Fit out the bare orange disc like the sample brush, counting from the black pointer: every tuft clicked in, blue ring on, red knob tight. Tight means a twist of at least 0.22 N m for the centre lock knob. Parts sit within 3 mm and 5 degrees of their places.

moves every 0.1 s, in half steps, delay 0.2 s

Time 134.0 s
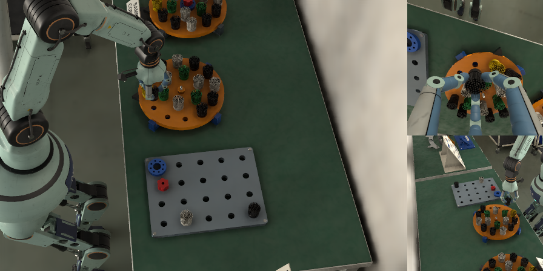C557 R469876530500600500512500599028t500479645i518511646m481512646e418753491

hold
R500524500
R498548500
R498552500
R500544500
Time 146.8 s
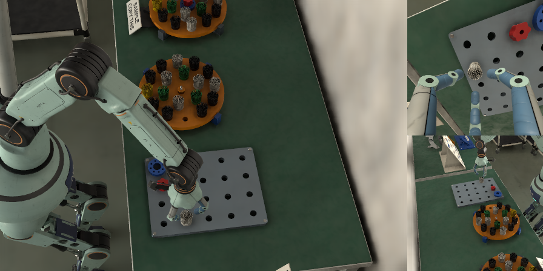C557 R497888432500600500563500578050t500467646i529516647m472517646e439765460

hold
hold
R504530498t500504500i495498500m503498500
R506556499
R506554499t500504500i495498500m503498500
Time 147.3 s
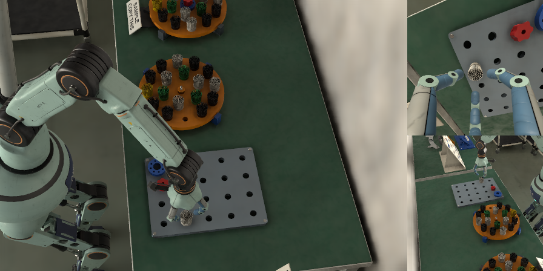C557 R497889432500600500563500578050t500467646i529516647m472517646e440766459

R502538500t500504500i496497500m503498500
R500520500t500504500i496497500m503498500
Rt500504500i496497500m503498500
R500502500t500504500i495497500m503498500
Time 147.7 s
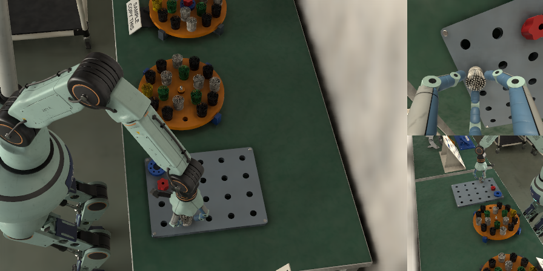C557 R498899432500600500563500578039t500473646i523513647m475514646e445771457

Rt500504501i495497500m503498501
R500500500t500502500i500500499m503498500
R500494500i497499499m501499500
R500470500t500512494i483491491m515492492
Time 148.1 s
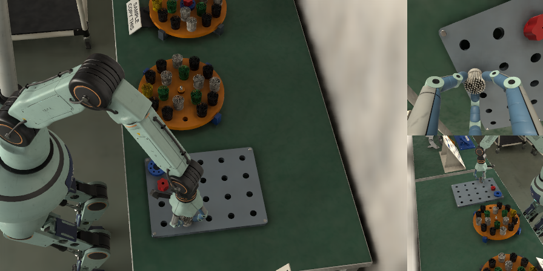C557 R498900432500600500563500578032t500477647i520511647m478513647e445771457

R500440500t500521490i473484484m525486485
R500414504t500522489i473484483m526485484
R498404516502502500500t500522489i472483482m527485484
R497420546502508500500
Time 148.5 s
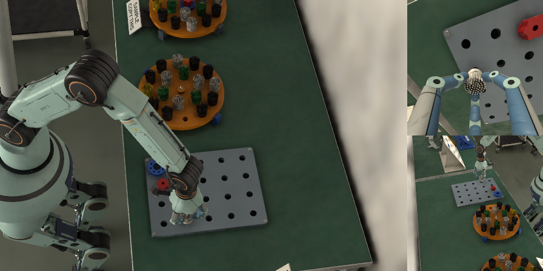C557 R498891432500600500563500578028t500478646i518511646m480512646e439765460

R496446578500514500500t500524486i470481478m530483480
R498474598500516502500t500527485i467480475m533482477
R497492606502516502500t500528483i466479473m534481475
R496500608502516500500t500528484
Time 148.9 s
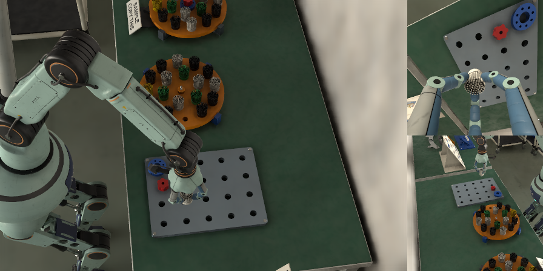C557 R498875444501600499569500573028t500479646i518511646m480511646e431758468

R494500608502516500500
R494500610502518500500
R496500608502518500500
R498500608502516500500
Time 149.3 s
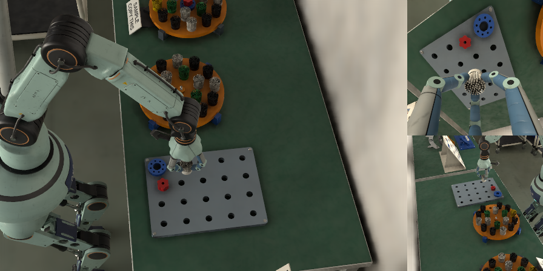C557 R497875468500600499577500563027t500479645i518511646m480512645e428756476

R496500608502516500500
R496502610502518500500
R496502610504518500500
R497500606504516500500
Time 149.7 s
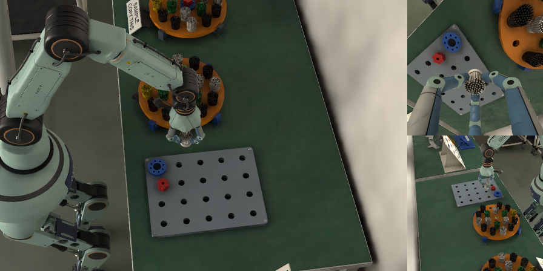C557 R496875492500600499585501553027t500479645i518511646m480512645e428756483

R498500598502516500500
R498508574502512500500
R501512548502508500500
R499510524
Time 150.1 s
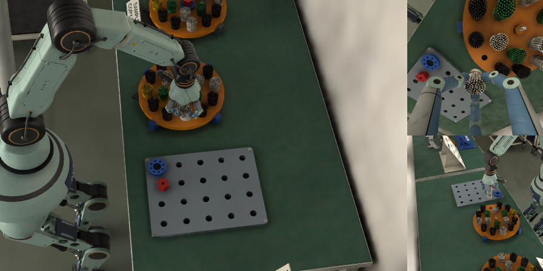C557 R495875515500600499591500542027t500479645i518511646m480512645e430759490

Rt500522488i471481480m529484481
Rt500519491i475483484m525486485
hold
hold
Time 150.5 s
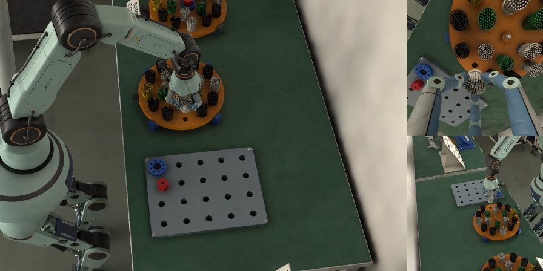C557 R495877519500600500592500539028t500479645i518511646m480512645e431759492

R500524500
R500550500
R500554500
R500544500t500522489i473483482m527485484
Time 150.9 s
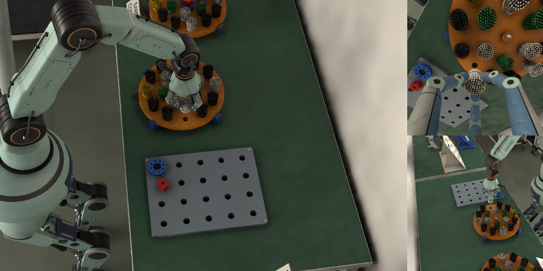C557 R495880519500600500592500539028t500479646i518510646m480512645e434761493

R498534498t500521489i474483483m526486484
R500526500t500520490i475484484m525486485
R500522500
R500522500
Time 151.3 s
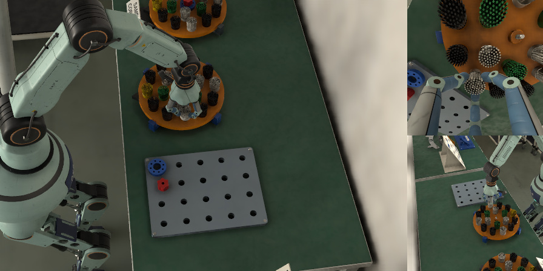C557 R495890519500600500592500539028t500479646i518510646m480512645e438765494

R500522500
R500524500t500521489i473483482m526485484
Rt500524487i469482478m529483481
R500522500t500527485i466481475m532481478
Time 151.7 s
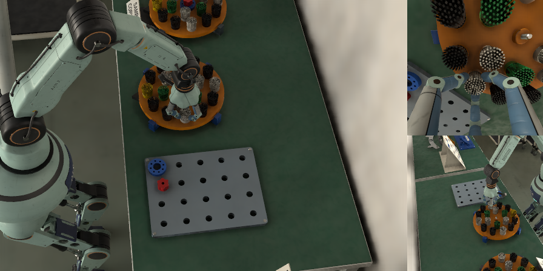C557 R495892519500600500592500540027t500479645i518510646m480512645e439766495

Rt500528484i465480473m533481476
hold
R500518500t500521489i472484482m526485484
R500510500t500507497i490494495m510494496
R500500500t500499500i501500500m499500500
R500500500t500497500i502501500m498501500
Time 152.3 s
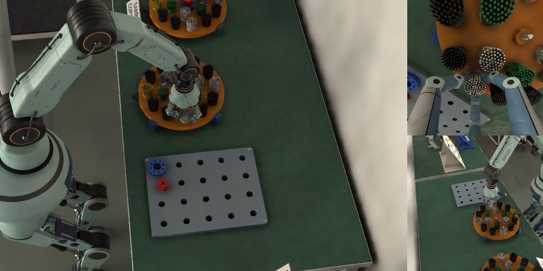C557 R495892519500600500592500540028t500479645i518510646m480512645e439766495

R500494500t500496500i503502500m496502500
R500470500t500484501i515509500m487508501
R499444494500498500500i516510500m486508501
R485434470500490500500t500489501i511507500m491505501
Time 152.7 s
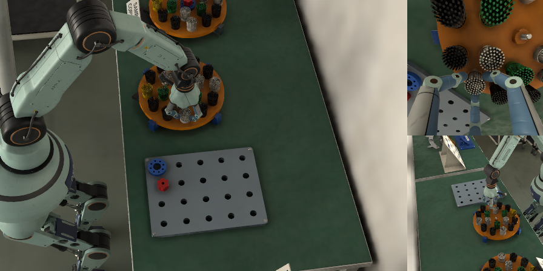C557 R495890519500600500592500539040t500472646i523513646m475515645e437764494

R472442445500480500500t500497500i504502500
R462466422500472500500
R456490407498468500500
R454500403498468500500
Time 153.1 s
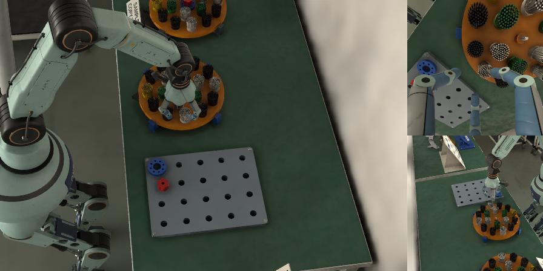C557 R490878508500600501586499552063t500461646i534520646m466520646e427756487

R452502402498466502500
R454508403498466502500
R457520409498468500500
R467548430498476500500
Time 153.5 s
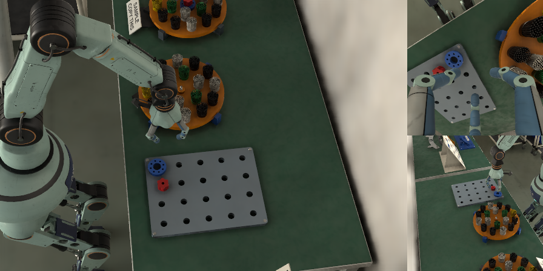C557 R479878487500600501570499572062t500461646i534520646m466520646e419752480

R481574456498484502500
R492574481
R499556494
R498528500
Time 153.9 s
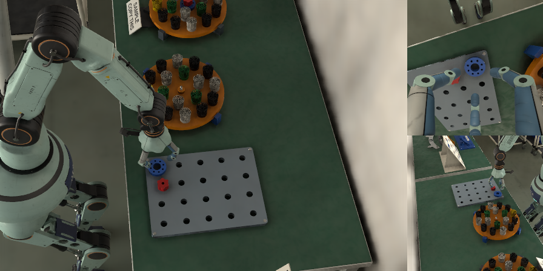C557 R475891476499600501560500580062t500461646i534520646m466520646e426755477

R498508500
hold
hold
hold
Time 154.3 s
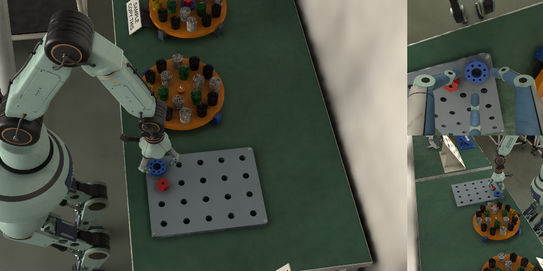C557 R474895476500600500560500580062t500461646i534520646m466520646e429757477

R500512502500492498500t500494500i505503500m495503500
R500524502500484498500
R500530504498480500500
R500530504498480500500
R500526502500484500500
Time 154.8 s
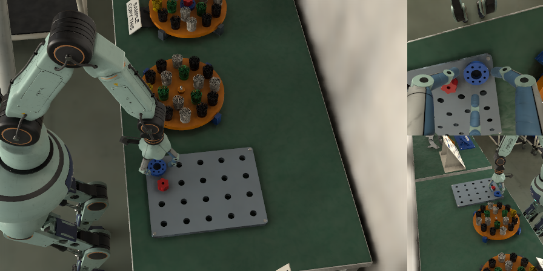C557 R474899476500600500553500585071t500457646i538522646m462522646e433759478

R500518502500488500500
R500510502500494500500
hold
hold
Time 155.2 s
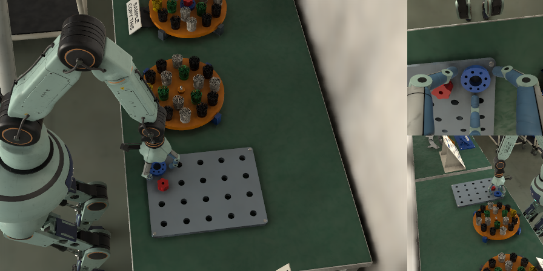C557 R474904477500600500543500590073t500456646i539522646m461522646e436761478

Rt500505500i496498500m504498500
hold
Rm504498500
Rt500504500i496498500m504498500
Rt500504500i496498500m504498500
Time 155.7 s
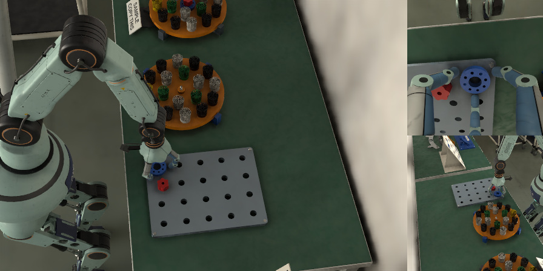C557 R474904477500600500543500590067t500460646i536521646m464521646e436761478

Rt500504500m504498500
Rt500504500i496498500m504498500
R500496500t500504500i496498500m504497500
R500472500t500504500m504497500
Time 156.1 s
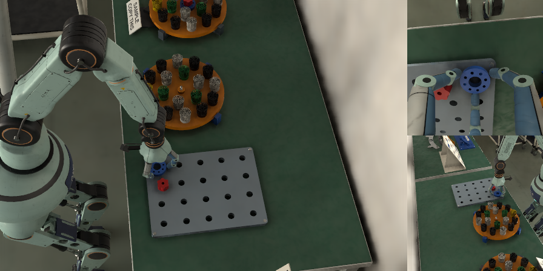C557 R474904477500600500543500590058t500464646i532519646m468519646e436761478

R500444500t500500501i500499500m500499500
R501422506t500511497i486491496m515491495
R504410519t500523491i472483487m529484486
R511422547500504500500t500532485i463479478m537479477
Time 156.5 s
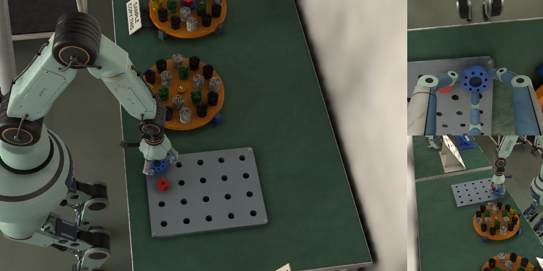C557 R474895477500600500543500590054t500466647i531518646m470517647e427756478

R518444574502506502500t500530485m536479478
R524470593502506502500
R525492601502508500500
R525500605502508500500t500528487
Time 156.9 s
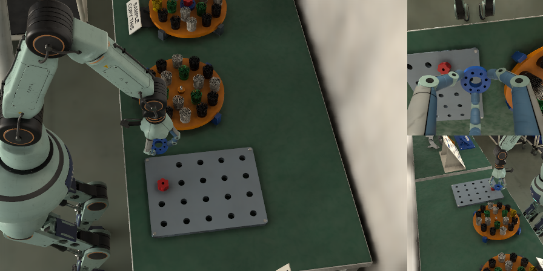C557 R477880489500600500546500589049t500469646i529517646m472517646e419752481

R525500605502508500500
R527502607502508500500
R527502607502508500500
R525502605502508500500
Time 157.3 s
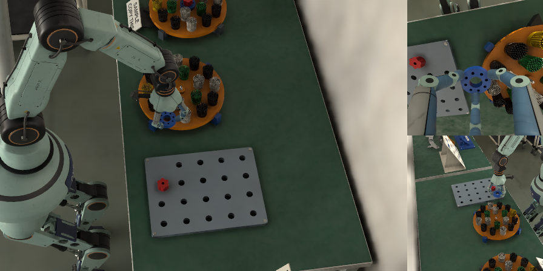C557 R483879512500600499552500586049t500469645i529517646m472517646e425756489

R525502605502508500500
R525502601502508500500
R522506593502506500500
R515520564502504500500
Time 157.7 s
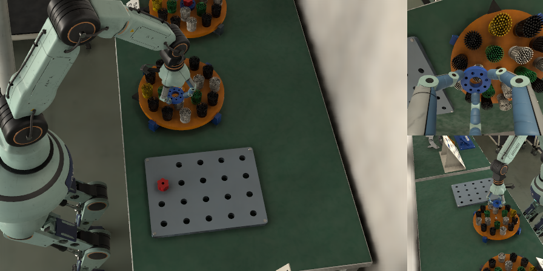C557 R488880535500600499557501582049t500469645i529517646m472517646e432762500

R508528535
R503520512
hold
hold
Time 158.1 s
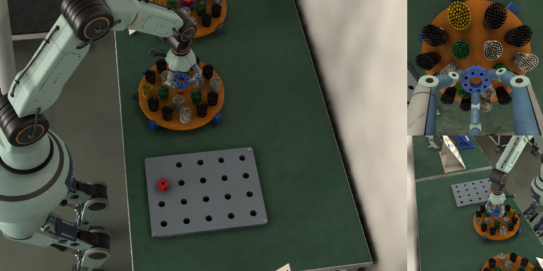C557 R491884547500600499559501581049t500469645i529517646m472517646e436767505

hold
hold
R500514498500502500500
R498528498500504500500
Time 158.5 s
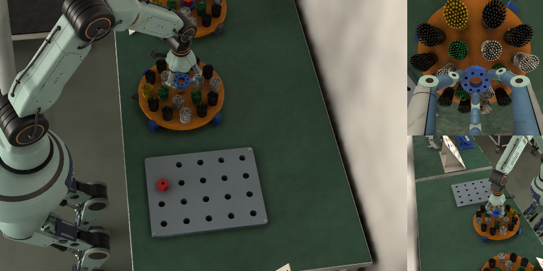C557 R491884547500600500559500581049t500469645i529517646m472517646e436767505

R498534498
R500532500
R500528500
R500522500
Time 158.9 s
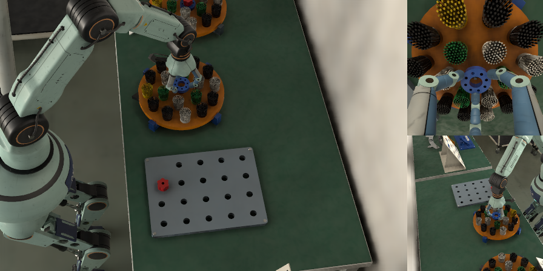C557 R491891547500600500560500580049t500469645i529517646m472517646e438769507

R500516498
R500516500
R500514500
R500512500
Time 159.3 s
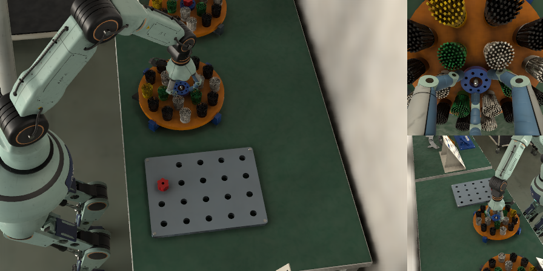C557 R491895547500600500560500580049t500469645i529517646m472517646e440771508

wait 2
R500502500t500515495i480489492m519488492
R500500500t500499500i499500500m501500500
Rt500498500i502501500m498501500
R500494500t500496500i503502500m497502500
R500472500t500497500i503501500m497501500
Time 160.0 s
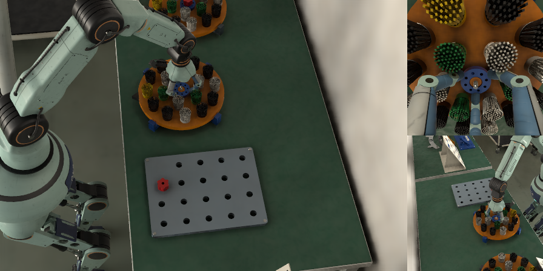C557 R491896547500600500560500580052t500467646i530518646m471518646e440772508

R500446498i502501500m498501500
R498428484500494500500t500498500m498501500
R494422463500486500500t500497500
R490444439500476500500t500497501
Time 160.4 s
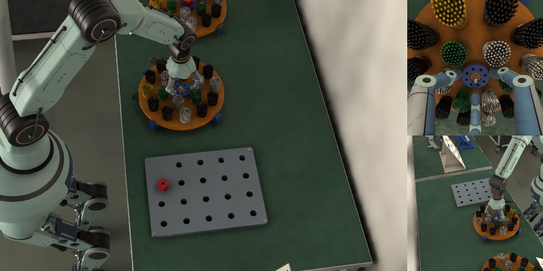C557 R491888546500600500560500580059t500464646i533519646m468519646e436767505

R488474420498468500500m499500501
R489492410498466500500
R489498410498466500500i501500500
R489500410498466500500
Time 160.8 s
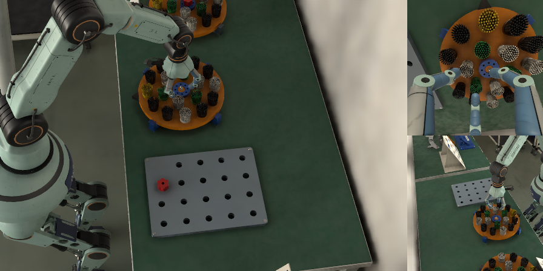C557 R489878532500600500543500590062t500461647i533519646m466520646e429759495

R487500410498466500500
R487502412498466500500
R487500412498466500500
R489500412498466500500
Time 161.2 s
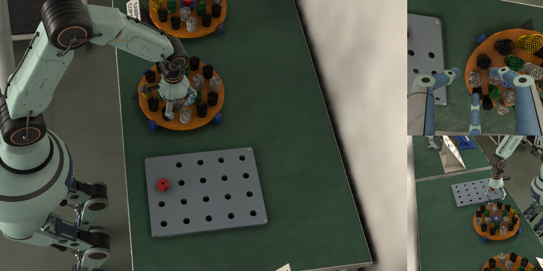C557 R486878512500600500518499598063t500461647i534519646m466520647e425755487

R489500412498466500500
R489500412498466500500
R489500412498466500500
R487502410498464502500
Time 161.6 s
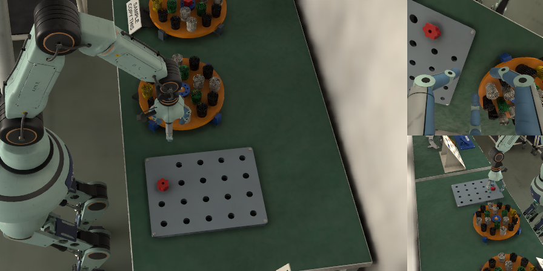C557 R484878492501600501492499600063t500461647i534519646m466520647e421753481

R489502412498464500500
R489510412496466500500
R489522418496468500500
R493548437498476500500
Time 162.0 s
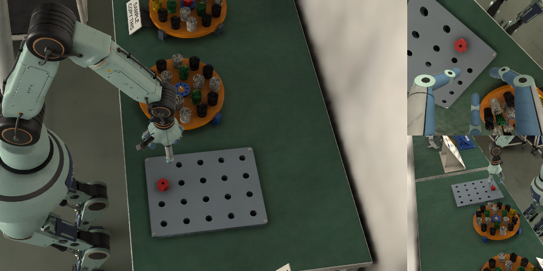C557 R481878473500600501466499594063t500461647i534519646m466520647e420752476

R496570461498486500500
R498568482498492500500
R500548496
R500526500498500500500
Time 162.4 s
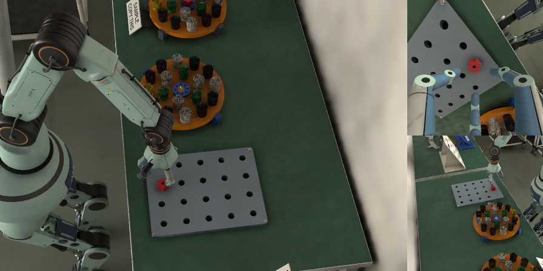C557 R480890460500600501452499587063t500461647i534519646m466520647e429757472

hold
hold
hold
hold
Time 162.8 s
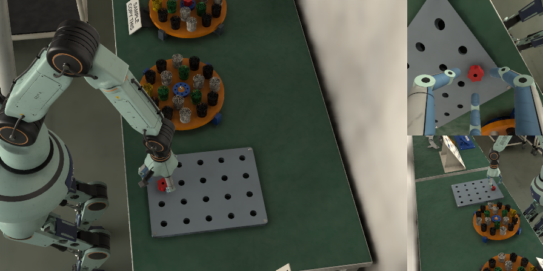C557 R480895460500600500451500587063t500461647i534519646m466520647e432758472

R500510500500494500500t500505500i496498501m505497500
R500520502500488500500
R502526502500484500500t500505500i496498500
R502524500500482500500t500503499i496498499m504497499
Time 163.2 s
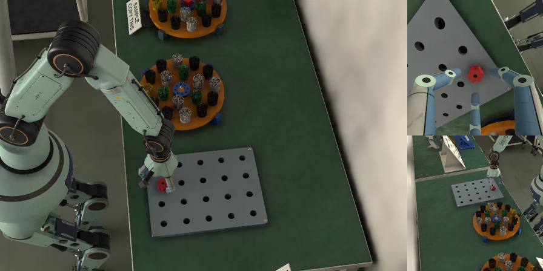C557 R480897460500600500447500585056t500464647i532518647m469518647e434760471

R500520500500486500500t500510497i487493495m513492495
R500514500500490500500t500501500i499499500m500499500
Rm497502501
hold
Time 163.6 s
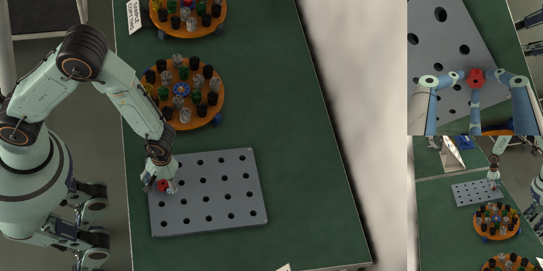C557 R480901461500600500438500579038t500471645i523513644m478513644e437762471

hold
hold
R500502500t500505500i496498500m504498500
hold
Ri496498500m504497500
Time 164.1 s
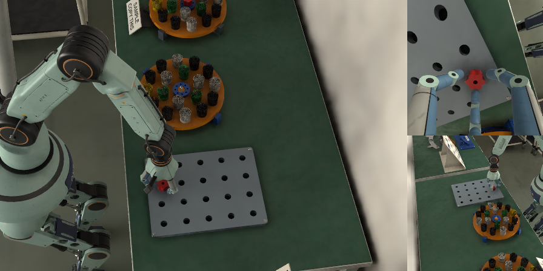C557 R480902461500600500438500578049t500468646i529516646m472516647e437762471

Rt500505500i496498500m504497500
R500498500i496498500m504497500
Rt500504500i496498500m505498500
Rt500505500i496498500m505498500
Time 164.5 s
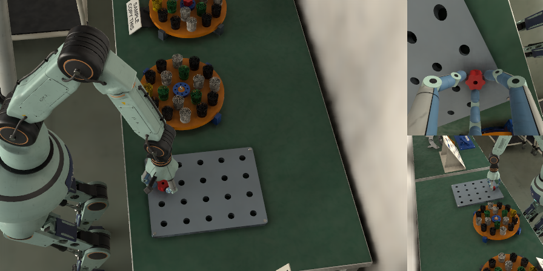C557 R480902461500600500438500578037t500474646i524513646m477513647e437762471

R500496500t500501500i499500500m501500500
R500474500t500511495i486492493m514492493
R500446502t500521489i472484483m527483482
R501422508500496500500t500529483i464479473m536479472
